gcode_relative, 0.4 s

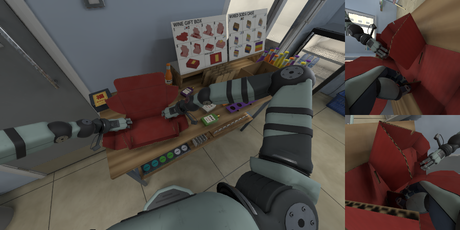R 519 -127 847, 53 -13 -84, 6 99 -11, 1, tips 19 44 100, 20 54 105, 3 62 105, -10 62 103. L 517 134 845, 53 0 -85, -1 100 0, 4, tips 18 -38 103, 19 -47 102, 3 -62 105, -10 -62 102. Base. Camera 125 -21 1368, 59 -17 -79, -28 -96 0

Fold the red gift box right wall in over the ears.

T1 G91 G1 X-1.4 Y-2.5 Z-0.6 A0.0 B0.0 C0.0 S0.3
T2 G91 G1 X-0.8 Y-4.6 Z-0.8 A-0.1 B-0.1 C0.0 S0.0
